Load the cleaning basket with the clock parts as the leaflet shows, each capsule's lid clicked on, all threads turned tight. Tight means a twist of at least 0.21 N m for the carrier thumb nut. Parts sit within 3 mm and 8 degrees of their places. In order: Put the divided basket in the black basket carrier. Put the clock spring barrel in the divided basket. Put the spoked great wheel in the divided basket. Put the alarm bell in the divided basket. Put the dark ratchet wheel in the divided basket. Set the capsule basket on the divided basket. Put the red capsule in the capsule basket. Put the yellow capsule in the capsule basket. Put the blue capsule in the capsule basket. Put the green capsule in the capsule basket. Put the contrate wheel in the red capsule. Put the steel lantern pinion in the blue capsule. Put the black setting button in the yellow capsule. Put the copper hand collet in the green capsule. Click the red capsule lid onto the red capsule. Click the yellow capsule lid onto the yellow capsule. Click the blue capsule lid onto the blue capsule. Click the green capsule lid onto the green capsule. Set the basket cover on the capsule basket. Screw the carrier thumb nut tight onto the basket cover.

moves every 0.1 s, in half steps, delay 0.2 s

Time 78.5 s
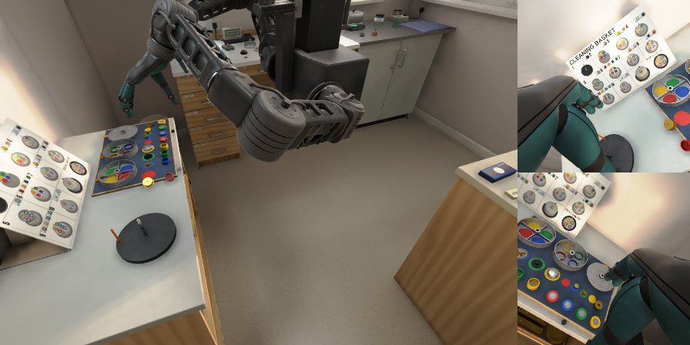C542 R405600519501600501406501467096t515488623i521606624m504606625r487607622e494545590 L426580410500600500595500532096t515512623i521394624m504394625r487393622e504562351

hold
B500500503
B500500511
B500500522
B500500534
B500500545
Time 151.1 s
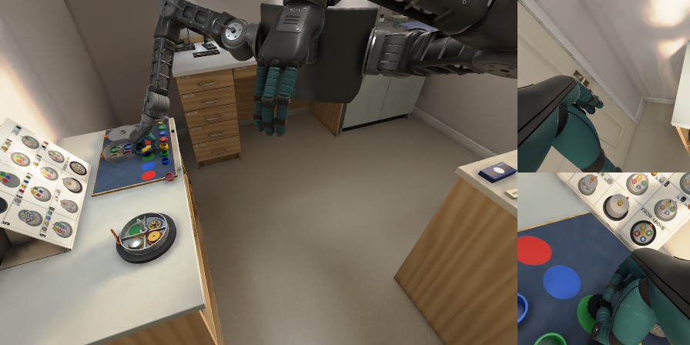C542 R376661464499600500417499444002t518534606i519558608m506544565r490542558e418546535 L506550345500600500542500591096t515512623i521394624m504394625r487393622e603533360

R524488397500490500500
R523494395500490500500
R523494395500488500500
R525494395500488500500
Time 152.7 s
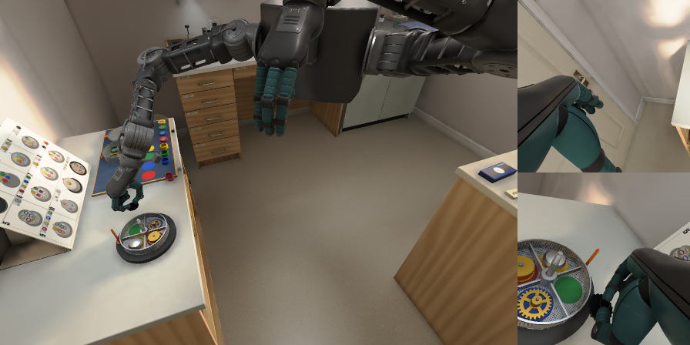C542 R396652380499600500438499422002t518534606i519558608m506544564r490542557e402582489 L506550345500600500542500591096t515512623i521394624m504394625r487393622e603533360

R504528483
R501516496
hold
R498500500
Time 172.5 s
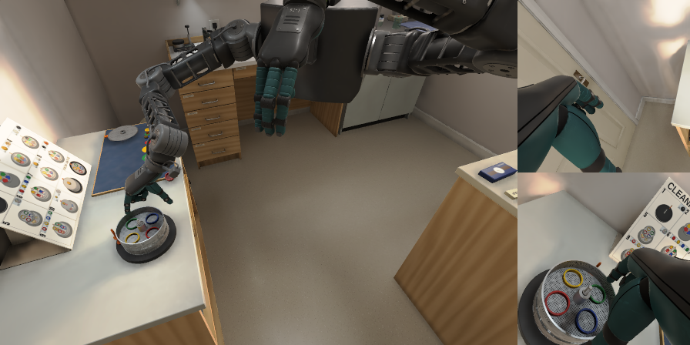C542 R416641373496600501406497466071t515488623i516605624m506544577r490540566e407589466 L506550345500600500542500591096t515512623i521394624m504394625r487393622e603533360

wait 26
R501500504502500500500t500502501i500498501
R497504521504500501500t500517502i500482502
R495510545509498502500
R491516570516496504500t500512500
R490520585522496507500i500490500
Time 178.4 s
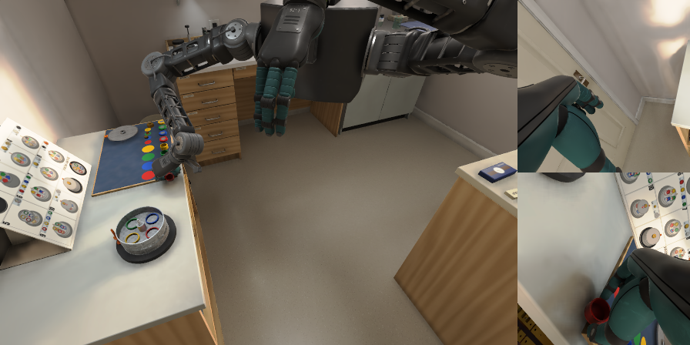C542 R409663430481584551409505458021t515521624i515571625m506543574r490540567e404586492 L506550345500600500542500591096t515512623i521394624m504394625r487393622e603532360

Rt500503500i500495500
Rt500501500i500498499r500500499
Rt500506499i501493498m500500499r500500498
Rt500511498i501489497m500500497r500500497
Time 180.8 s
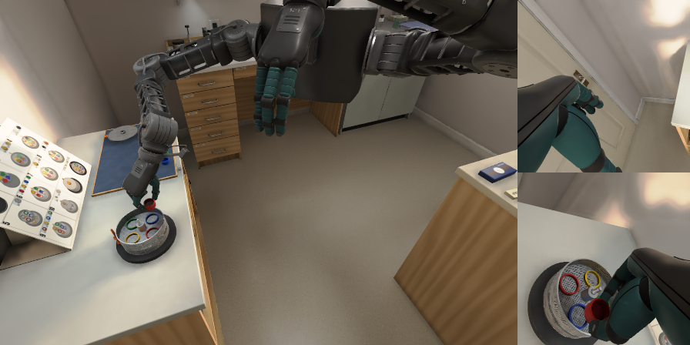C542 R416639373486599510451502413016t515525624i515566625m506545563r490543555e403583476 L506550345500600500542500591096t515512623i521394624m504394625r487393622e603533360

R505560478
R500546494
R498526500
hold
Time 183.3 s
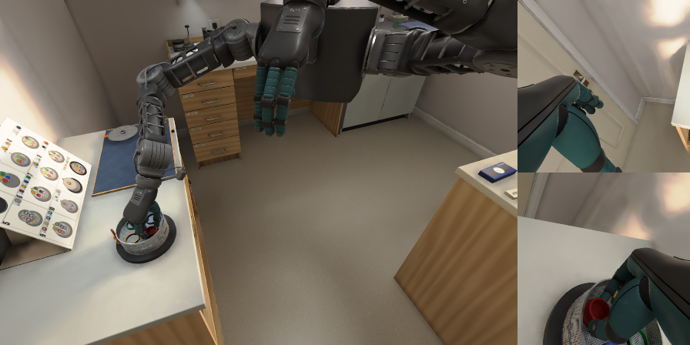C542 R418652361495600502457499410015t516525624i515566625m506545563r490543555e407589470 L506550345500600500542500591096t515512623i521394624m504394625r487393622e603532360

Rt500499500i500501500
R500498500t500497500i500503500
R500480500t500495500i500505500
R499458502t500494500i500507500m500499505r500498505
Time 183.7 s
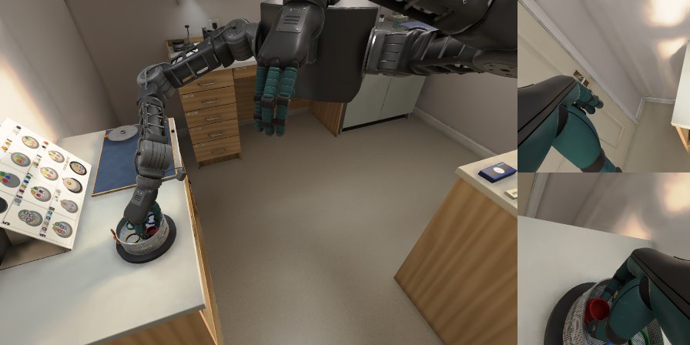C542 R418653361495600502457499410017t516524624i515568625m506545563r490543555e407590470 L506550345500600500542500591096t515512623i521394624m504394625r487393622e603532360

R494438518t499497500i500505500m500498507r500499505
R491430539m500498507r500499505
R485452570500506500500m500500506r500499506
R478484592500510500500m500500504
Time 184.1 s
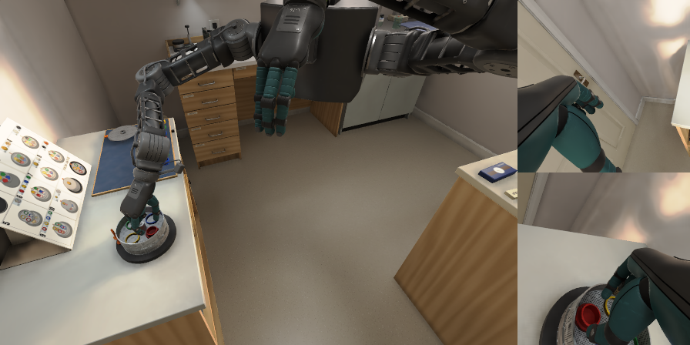C542 R418645362495600501457499410025t516519624i515574625m506544567r490541559e405587472 L506550344500600500542500591096t515512623i521394624m504394625r487393622e603532360

R475506607500512498500m500500503
R474514610500512498500r500500502
R473516608500514498500r500500501
R473516606501514498500
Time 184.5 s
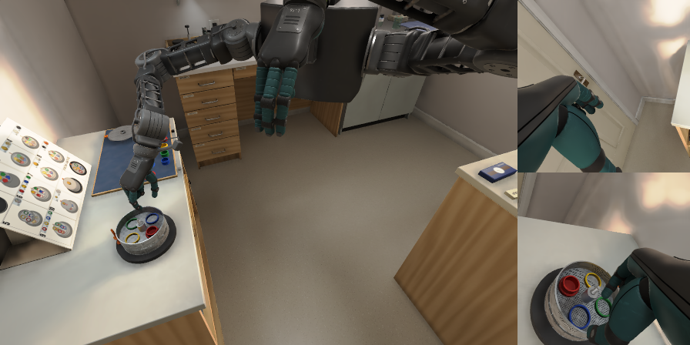C542 R413639380495600501452498413025t515519624i515575625m506543573r490540565e402580489 L506550345500600500542500591096t515512623i521394624m504394625r487393622e603532360

R475516607501514498500
R475516607500516498500
R473514608500516500500
R473514608500516500500e530436577
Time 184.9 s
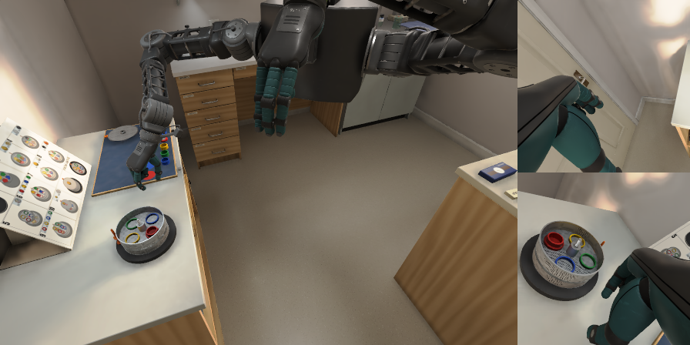C542 R407642403496600501443499418025t515519624i515575625m506543574r490540566e403569509 L506550345500600500542500591096t515512623i521394624m504394625r487393622e603532360

R475514607500516498500
R475514605500516498500
R473516608500514498500
R473516608500514498500
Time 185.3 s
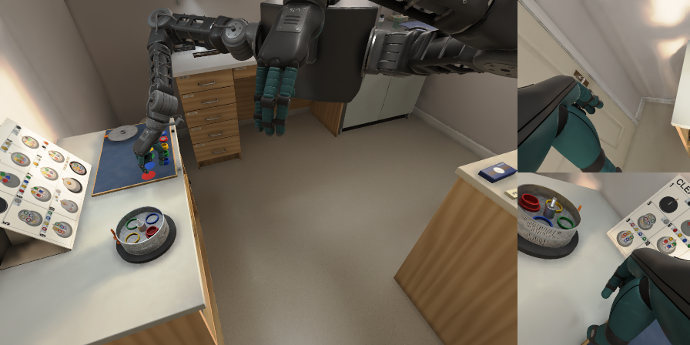C542 R402645426497600500433498425025t515519624i515575625m506543574r490540566e409556525 L506550345500600500542500591096t515512623i521394624m504394625r487393622e603532360

R475516607500516498500
R475514607500516500500
R473514608500514500500
R473514608500514498500
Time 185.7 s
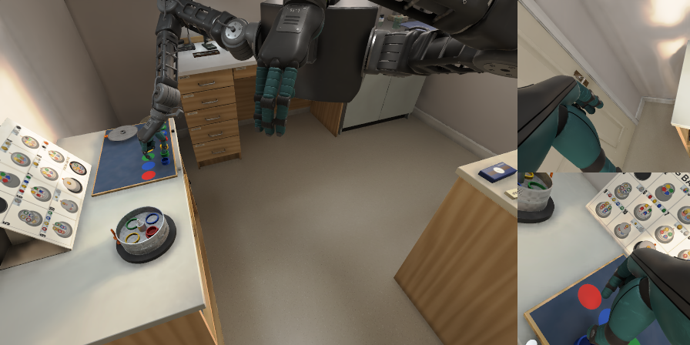C542 R396649448498600500426499433025t515519624i515575625m506543574r490540566e419543536 L506550345500600500542500591096t515512623i521394624m504394625r487393622e603532360

R476516601500512498500
R479518590500510500500
R484524568500506500500
R489526546500504500500
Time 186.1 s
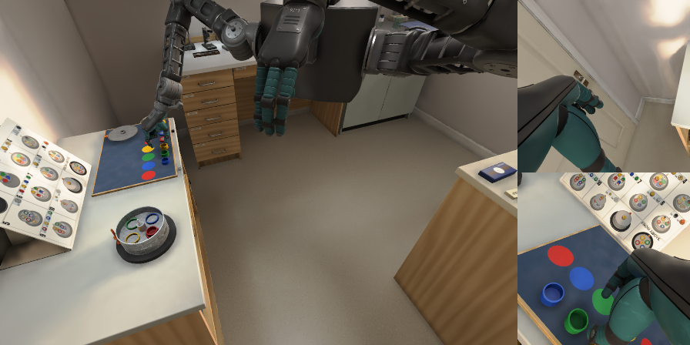C542 R391652471499600500419499441025t515519624i515575625m506543574r490540566e429537545 L506550345500600500542500591096t515512623i521394624m504394625r487393622e603532360

R493518522
hold
hold
hold
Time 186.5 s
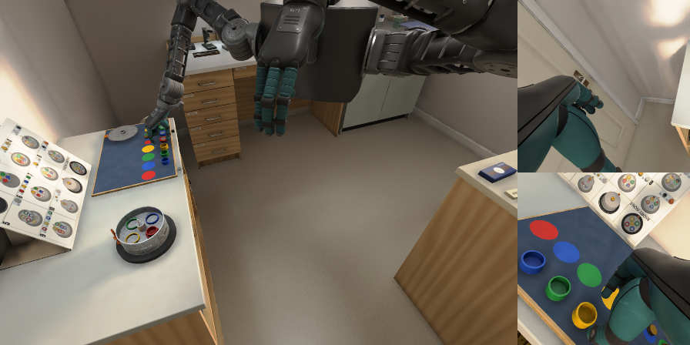C542 R388656481499600500417499444025t515519624i515575625m506543574r490540566e433539549 L506550345500600500542500591096t515512623i521394624m504394625r487393622e603532360

R505514495
R510526489
R508530490
R503524495
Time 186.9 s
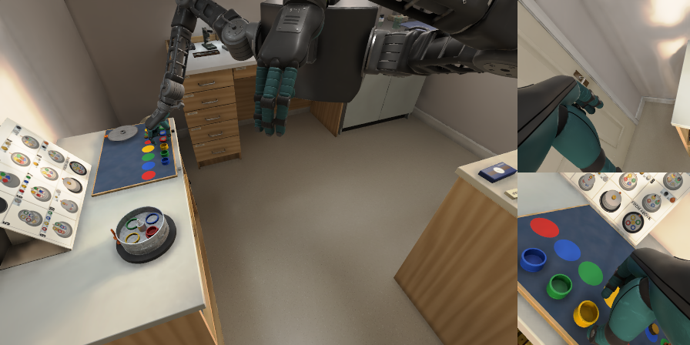C542 R389658481499600500417499444025t515519624i515575625m506543574r490540566e432540549 L506550345500600500542500591096t515512623i521394624m504394625r487393622e603532360

R501514498
hold
hold
hold
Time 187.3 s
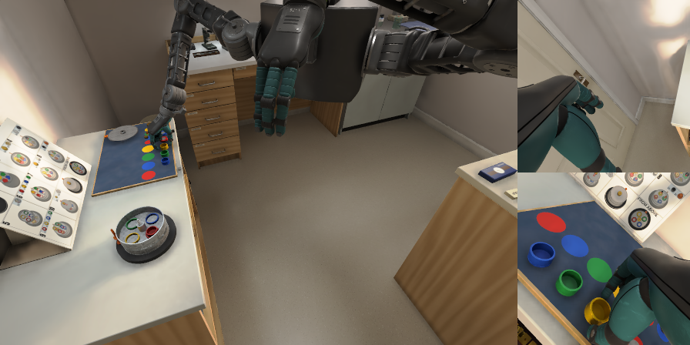C542 R390662480499600500417499444025t515519624i515575625m506543574r490540566e430544548 L506550345500600500542500591096t515512623i521394624m504394625r487393622e603532360

Rt500505500i500495500
hold
Ri500495500
Rt500503500i500495500
Rt500503500i500495500
Rt500503500i500495500
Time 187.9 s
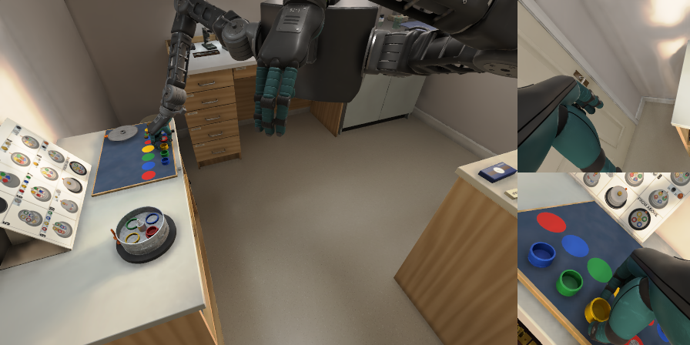C542 R390662480499600500417499444018t515523624i515571625m506543574r490540566e430544548 L506550345500600500542500591096t515512623i521394624m504394625r487393622e603532360

Rt500501500i500497500
Rt501506499i501493498m500500499r500500499
Rt501511497i502488496m500500497r500500497
Rt501513497i502488496
R500490500t501514497i501488497m500500497r500500497
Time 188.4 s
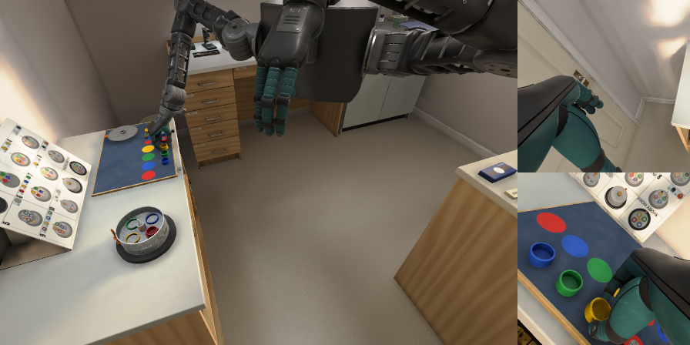C542 R390662480499600500417499444016t515524624i515567626m506543574r490540566e430544548 L506550345500600500542500591096t515512623i521394624m504394625r487393622e603532360

R500470498m500500497r500500497
R501452481500502500500m500500497
R505444453500506500500t501512497m500500497r500500497
R508452424502512500500
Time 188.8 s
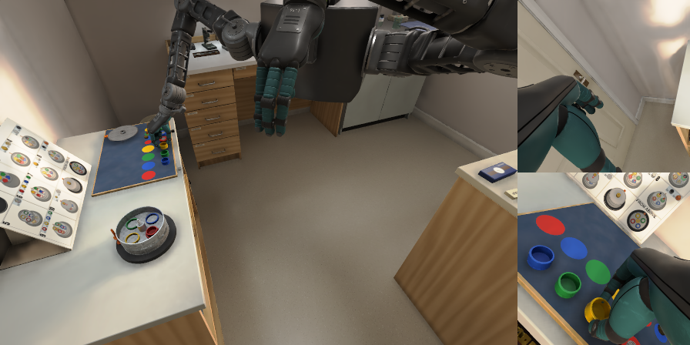C542 R390659480499600500417499444014t515526624i515567625m506543570r490540562e431542548 L506550345500600500542500591096t515512623i521394624m504394625r487393622e603532360

R509468405502518500500m500500497r500501497
R511480394502522500500
R512484392504526499500
R514484391504528501500t500512497m500501498r500501498
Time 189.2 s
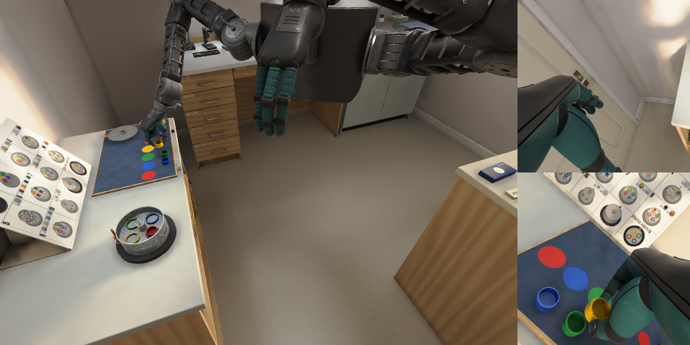C542 R391650466499600501413499451014t515526624i515567625m506543566r490541558e426539543 L506550345500600500542500591096t515512623i521394624m504394625r487393622e603532360

R512484392504528501500
R510484392504528501500
R511484394504530501500
R513486394504530501500
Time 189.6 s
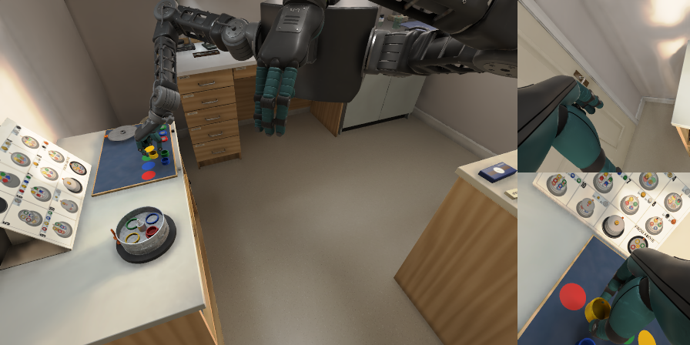C542 R394646443499600504405500469014t515526624i515567625m506544563r490542556e412553529 L506550345500600500542500591096t515512623i521394624m504394625r487393622e603532360

R512484392504530501500
R512484392502530501500
R513484394502530501500
R511484394504530501500e500544368
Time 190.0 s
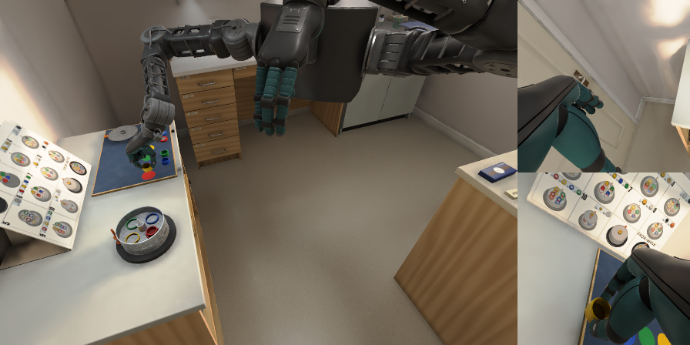C542 R396643420500600507400501491014t515526624i515567625m506544563r490542556e402570506 L506550345500600500542500591096t515512623i521394624m504394625r487393622e603532360

R510484392504530501500e510532368
R510484392504528501500
R513486394504526501500
R513486394502526501500
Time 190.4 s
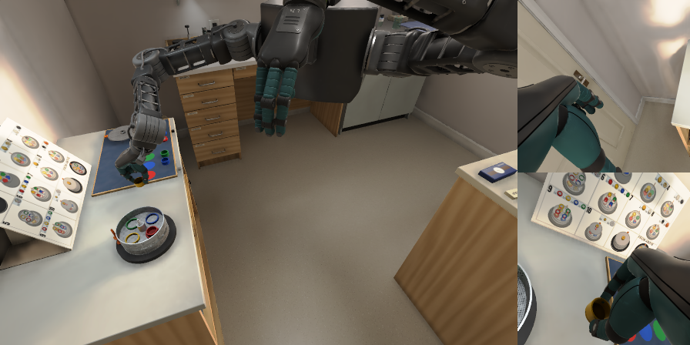C542 R399640397501600509401500513014t515526624i515567625m506544563r490542556e402580478 L506550345500600500542500591096t515512623i521394624m504394625r487393622e603533360

R511484394502526501500
R511490394502524500500
R511500394500520500500e572490383
R509524413500512502500e571492406
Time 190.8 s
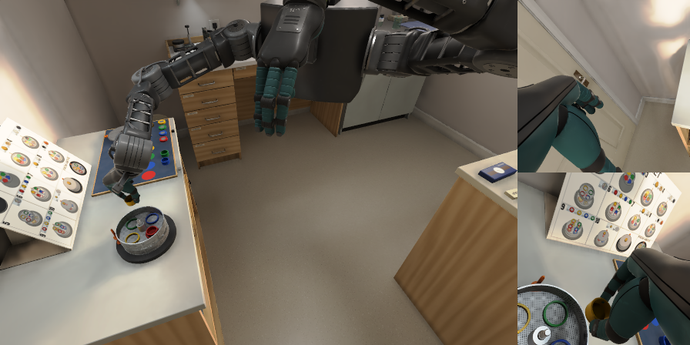C542 R401637375503599512405499533014t515526624i515567625m506544563r490542556e411584451 L506550345500600500542500591096t515512623i521394624m504394625r487393622e603532360

R503552446
R500566475499502502500
R499560494
R498540499
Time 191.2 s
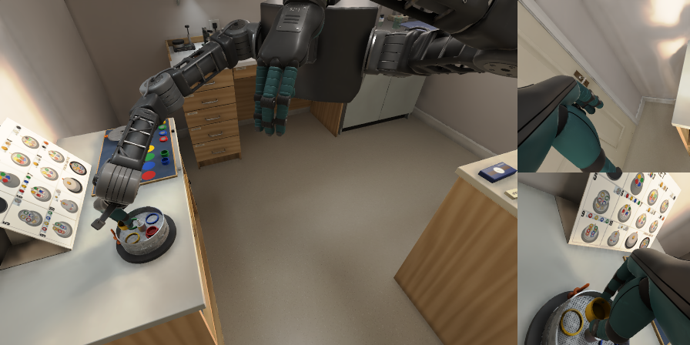C542 R404641357505599513409499542014t515526624i515567625m506544563r490542556e426583431 L506549344500600500542500591096t515512623i521394624m504394625r487393622e603532360

hold
hold
hold
R502506501
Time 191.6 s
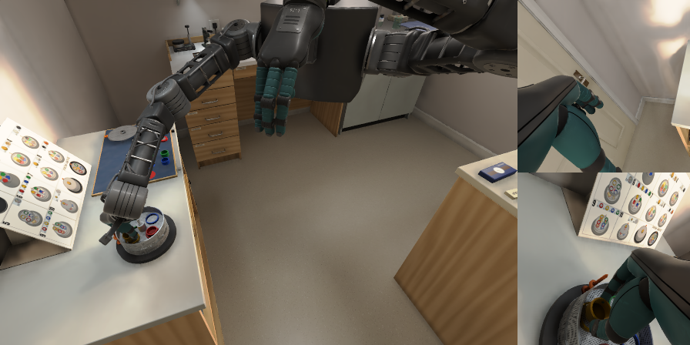C542 R404650356504599512409499542014t515526624i515567625m506544563r490542556e430587429 L506550345500600500542500591096t515512623i521394624m504394625r487393622e603532360

R504508501
R502508501
R500506500
R500506498
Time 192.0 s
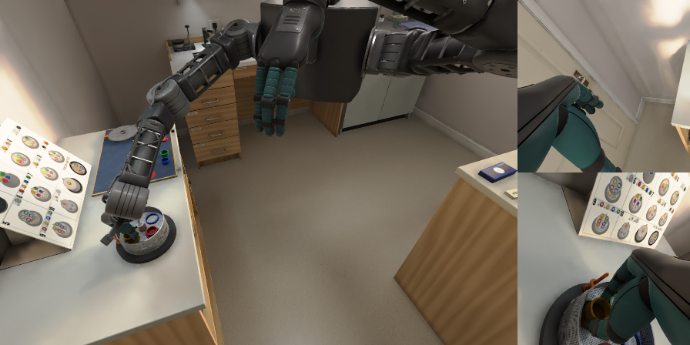C542 R404651356504599512409499542014t515526624i515567625m506544563r490542556e430587430 L506550345500600500542500591096t515512623i521394624m504394625r487393622e603532360

R499504496
R500504500493500504500
R501504504487500505500
R501504506491500504500
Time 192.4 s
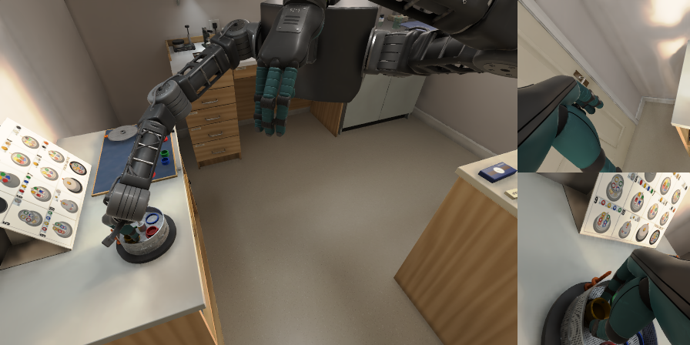C542 R404652356504599512409499542014t515526624i515567625m506544563r490542556e430588429 L506550345500600500542500591096t515512623i521394624m504394625r487393622e603532360

hold
hold
hold
R500502500t501509498i502490498r500501500
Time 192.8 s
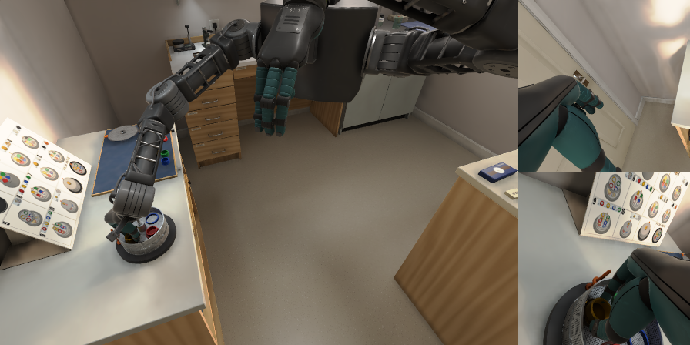C542 R404653356501600506409498542014t515526624i515567625m506544563r490542556e427589433 L506550345500600500542500591096t515512623i521394624m504394625r487393622e603532360

R500504500t500503499i500497499
R500504500t500499500i500501500r500499500
R500498500t500497500i500503500r500499500
R500480500t500495500i500505500
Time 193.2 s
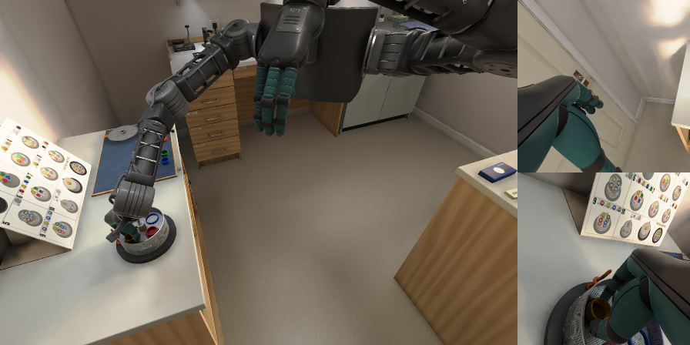C542 R404653356501600506409498542015t514526624i515567626m506544563r490543556e427589433 L506550345500600500542500591096t515512623i521394624m504394625r487393622e603532360

R499458502t500493500i500507500m500499505r500499504
R498438517t501496500i500505500m500499507r500499506
R500430539500498500500i500502500m500499507r500500507e451474543
R495454571498496500500m500500506r500499506
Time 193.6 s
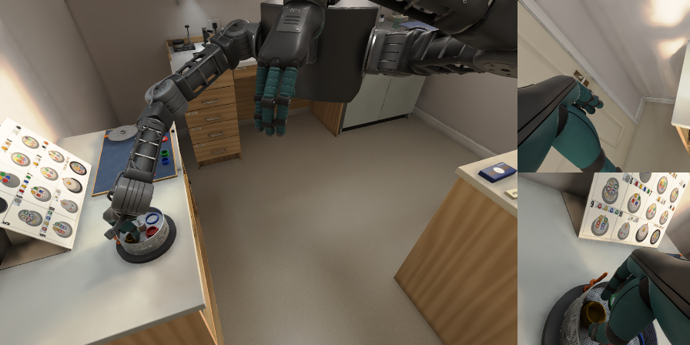C542 R404649356501600506409498542023t514520624i515573625m506544564r490542557e426588433 L506550345500600500542500591096t515512623i521394624m504394625r487393622e603532360

R494486598500492500500
R495510613500490500500r500499502
R497518610500488498500r500500501
R495520611500486498500e458490612
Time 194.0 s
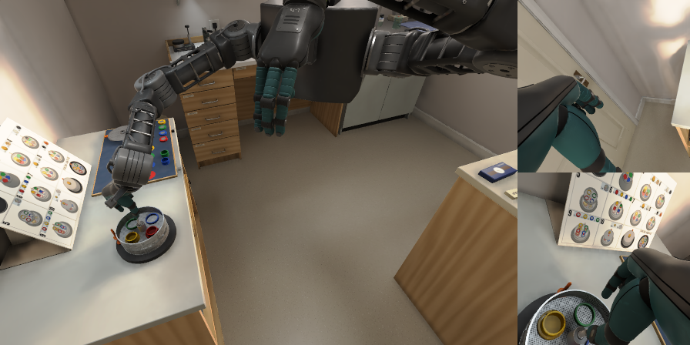C542 R403639370500600504408498540025t515519624i515575626m506543573r490540565e414585448 L506550344500600500542500591096t515512623i521394624m504394625r487393622e603533360

R493520611500486500500m500500501e465482614
R493520613500486500500e473478614
R495520611500486500500e481470612
R495518611500486500500e489464612
